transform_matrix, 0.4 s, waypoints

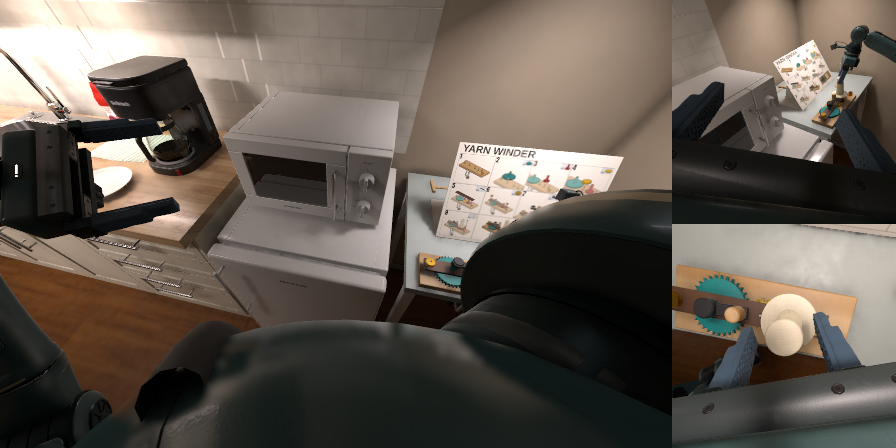R 157 -568 974, 31 -10 -95, -30 -95 0, 56. L 413 51 1260, -2 -100 -7, -92 4 -38, 110. Base. Head -28 49. Camera 99 -36 1420, 59 -31 -75, -46 -89 0
right matrix: 0.901 -0.303 0.311 0.157 -0.286 -0.953 -0.100 -0.568 0.327 0.001 -0.945 0.974; gripper: 0.056
left matrix: -0.380 -0.925 -0.019 0.413 -0.057 0.044 -0.997 0.051 0.923 -0.378 -0.069 1.260; gripper: 0.110
base: 0.000 0.000 0.000
head: -0.480 0.849

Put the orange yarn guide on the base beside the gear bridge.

right matrix: 0.844 -0.405 0.352 0.138 -0.369 -0.914 -0.166 -0.594 0.390 0.010 -0.921 1.021; gripper: 0.046
left matrix: -0.380 -0.925 -0.019 0.413 -0.057 0.044 -0.997 0.051 0.923 -0.378 -0.070 1.260
